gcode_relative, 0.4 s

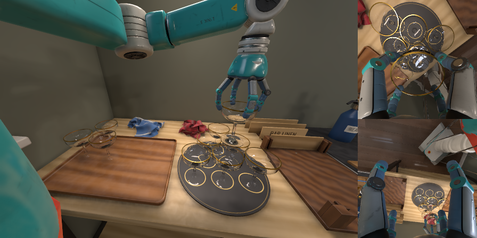R 319 -162 439, 0 0 -100, 0 100 0, 126, tips 0 -73 123, 72 0 123, 0 72 123, -72 0 123. L 487 147 270, 0 0 -100, 60 -80 -1, 86, tips 0 50 124, 48 0 124, 0 -49 123, -49 0 124. Head 42 25. Camera 145 61 378, 67 61 -42, 67 -74 0

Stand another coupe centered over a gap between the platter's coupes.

T1 G91 G1 X0.4 Y-0.1 Z-0.1
T2 G91 G1 X17.0 Y-28.3 Z-15.3 A0.0 B0.0 C0.0 S70.7
